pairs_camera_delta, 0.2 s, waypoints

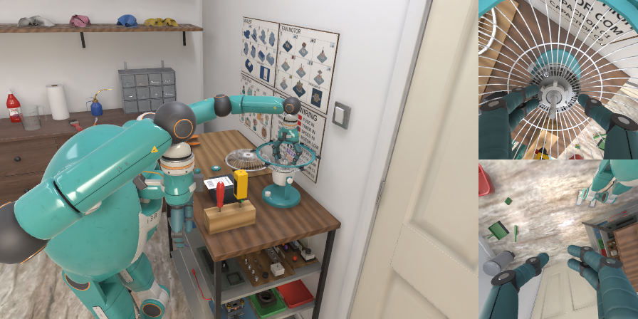R -115 148 670, -3 90 44, -4 -44 90, 28, tips 0 -23 146, 12 22 147, -12 22 146. L 199 -2 1423, -3 89 45, 79 30 -54, 60, tips 0 39 146, 12 -38 147, -12 -38 147. Base. Camera 821, 3 -90 -44

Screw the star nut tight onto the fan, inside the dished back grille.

R: position x=+0 y=+0 z=+0 grip=+1 thumb thumb_x=+0 thumb_y=+0 thumb_z=+0 index index_x=+0 index_y=+0 index_z=+0 middle middle_x=+0 middle_y=+0 middle_z=+0 | L: position x=+0 y=+0 z=+2 rotation rx=+1.0 ry=-24.1 rz=-12.2 grip=+1 thumb thumb_x=+0 thumb_y=+0 thumb_z=+0 index index_x=+0 index_y=-1 index_z=+0 middle middle_x=+0 middle_y=-1 middle_z=+0 | base forward=+0 left=+0 turn_left=+0.0
